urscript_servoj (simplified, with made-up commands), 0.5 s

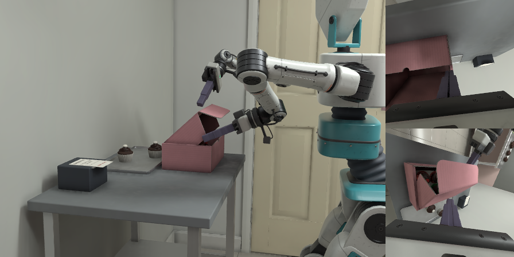R joints 84 44 -70 82 -67 67 -140, 585 -102 224, 21 71 -67, 1 68 73, 0. L joints 102 25 -125 131 -163 91 -57, 515 102 125, 91 0 -42, 0 100 0, 2. Torso joints 331. Base. Camera 191 1599 418, 24 -96 -17, -97 -24 1
right: servoj([1.4711, 0.7637, -1.2156, 1.4260, -1.1725, 1.1702, -2.4455])
right: rq_move(255)
left: servoj([1.7728, 0.4400, -2.1742, 2.2932, -2.8484, 1.5882, -1.0029])
left: rq_move(252)
set_torso([0.331])
set_base([0.000, 0.000, 0.0000])

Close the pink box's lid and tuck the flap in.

right: servoj([1.4209, 0.7632, -1.2054, 1.3687, -1.1401, 1.1874, -2.5386])
left: servoj([1.7747, 0.4506, -2.1696, 2.2909, -2.8307, 1.5645, -1.0085])
left: rq_move(230)
set_base([0.000, 0.000, 0.0002])
